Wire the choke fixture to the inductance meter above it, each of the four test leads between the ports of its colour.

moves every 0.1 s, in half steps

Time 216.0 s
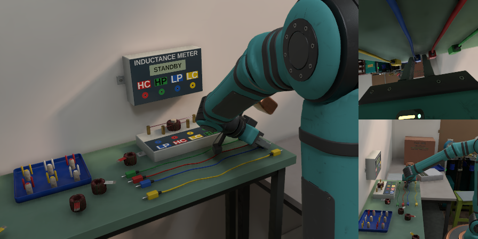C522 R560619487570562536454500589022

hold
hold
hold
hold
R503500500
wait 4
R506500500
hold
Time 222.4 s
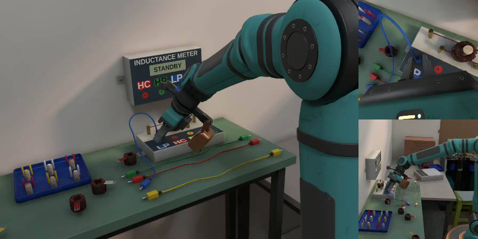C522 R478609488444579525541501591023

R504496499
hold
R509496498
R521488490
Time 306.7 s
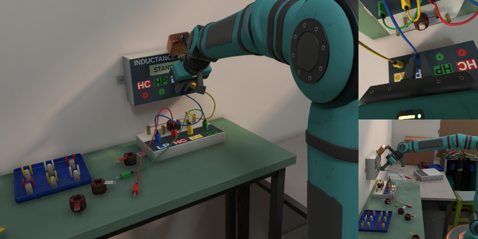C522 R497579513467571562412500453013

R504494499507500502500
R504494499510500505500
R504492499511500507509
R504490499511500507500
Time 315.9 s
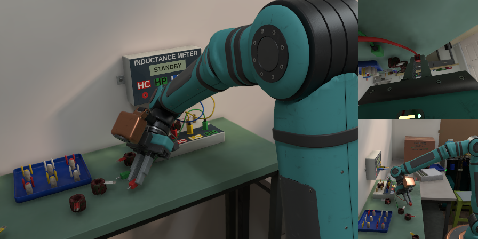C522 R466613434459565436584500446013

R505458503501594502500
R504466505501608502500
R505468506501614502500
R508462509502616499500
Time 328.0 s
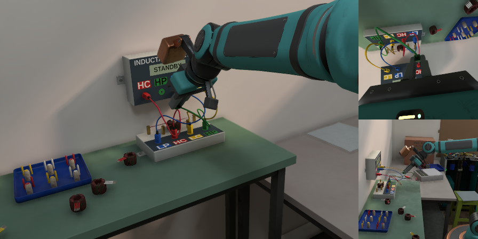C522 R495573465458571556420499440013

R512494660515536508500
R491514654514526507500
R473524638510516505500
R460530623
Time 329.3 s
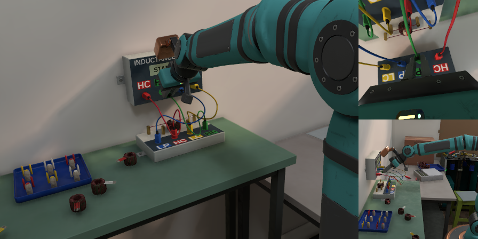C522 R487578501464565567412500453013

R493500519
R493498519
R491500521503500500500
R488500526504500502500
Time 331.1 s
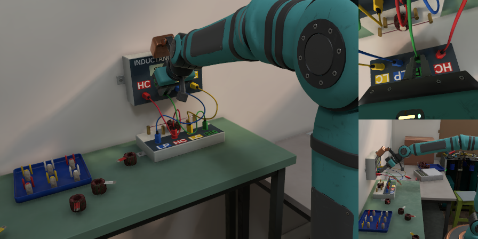C522 R484579507464565567412500453013

R505498496500500500509
hold
hold
R504498499
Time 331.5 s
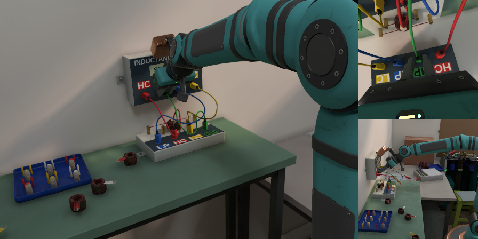C522 R484579507464565567412500453022

R509488489
R518476475
R528458453
R539446431
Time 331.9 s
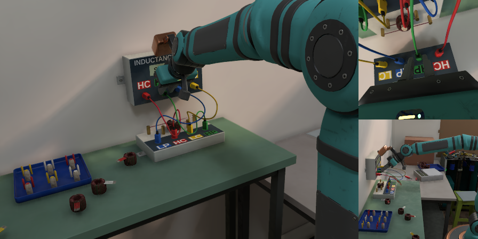C522 R486576504464565567412500453022

R550440411
R559440396
R565446385
R565450382
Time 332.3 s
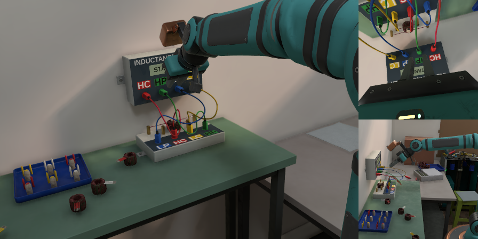C522 R494567488464565568412500453022

R557462400
R543470424
R526484457
hold
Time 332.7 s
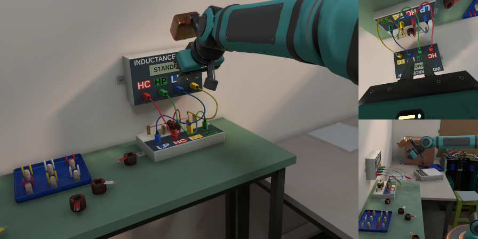C522 R501561475464564568412500453022

hold
R505498496
hold
hold
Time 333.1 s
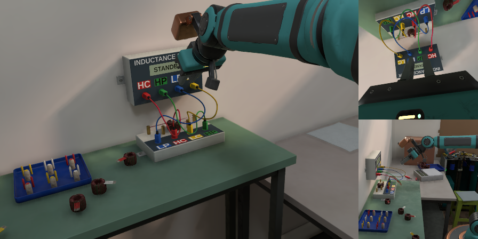C522 R502561474464565567412500453022

hold
hold
hold
hold
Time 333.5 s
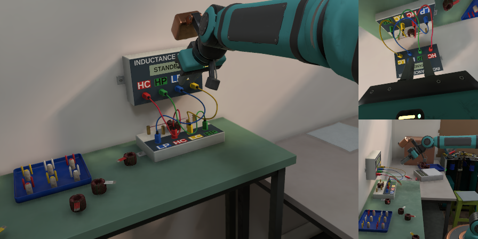C522 R502561473464565567412500453022

hold
hold
hold
hold
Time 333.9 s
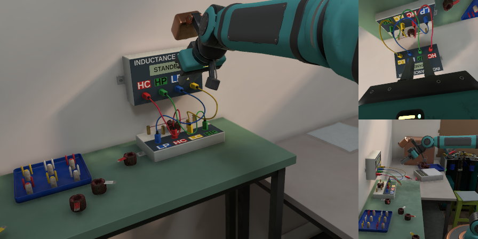C522 R502561474464565567412500453022

done
